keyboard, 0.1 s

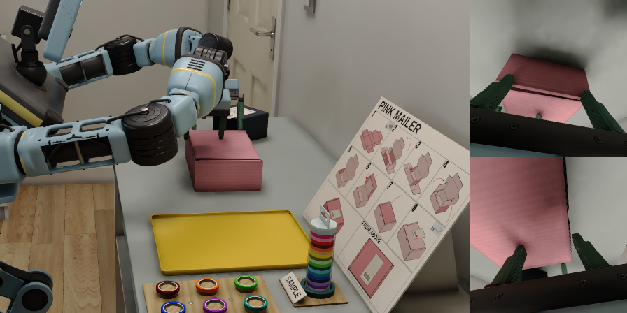R -52 506 1612, -4 92 39, -99 2 -15, 75. L -22 515 1713, 7 91 -42, 99 0 15, 110. Base. Camera 599, 2 33 94, 100 -5 0

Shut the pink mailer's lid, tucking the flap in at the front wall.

R> f3 x1
